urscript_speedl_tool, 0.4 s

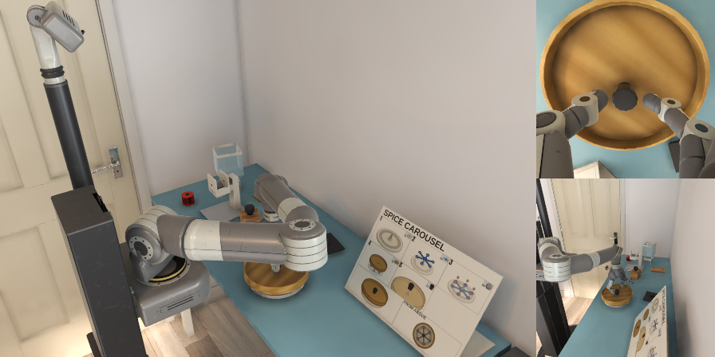R -27 993 1268, 0 100 1, 1 -1 100, 42, tips 0 -34 176, 30 125 157, 0 32 178, -30 125 157. Camera 1073, -3 47 88, 100 5 0

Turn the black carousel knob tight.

speedl(in_tool([-0.003, -0.002, 0.005, 0.02, 0.00, -0.02]), a=5)
rq_move(204)
set_thumb([0.000, 0.016, 0.000])
set_index([0.000, 0.000, 0.000])
set_middle([0.000, -0.015, 0.000])
set_ring([0.000, 0.000, 0.000])
